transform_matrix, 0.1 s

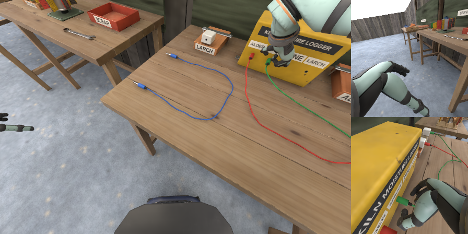R 659 -366 77, 60 -5 -80, -56 -75 -37, 23, tips 13 14 90, 13 64 92, 6 36 60. L 427 430 52, 54 -21 -81, -39 -92 -3, 81, tips 13 10 103, 18 -89 104, 3 -89 105. Base. Camera 248 -2 357, 52 -2 -85, -3 -100 1
right matrix: 0.576 -0.558 0.597 0.659 -0.665 -0.745 -0.055 -0.366 0.476 -0.365 -0.800 0.077; gripper: 0.023; thumb: 0.013 0.014 0.090; index: 0.013 0.064 0.092; middle: 0.006 0.036 0.060
left matrix: 0.743 -0.393 0.542 0.427 -0.334 -0.919 -0.209 0.430 0.581 -0.026 -0.814 0.052; gripper: 0.081; thumb: 0.013 0.010 0.103; index: 0.018 -0.089 0.104; middle: 0.003 -0.089 0.105
base: 0.000 0.000 0.000

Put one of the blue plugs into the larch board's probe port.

right matrix: 0.662 -0.463 0.589 0.666 -0.571 -0.821 -0.004 -0.336 0.486 -0.334 -0.808 0.090; index: 0.013 0.064 0.091; middle: 0.006 0.037 0.061
left matrix: 0.743 -0.393 0.542 0.427 -0.334 -0.919 -0.209 0.430 0.580 -0.025 -0.814 0.051
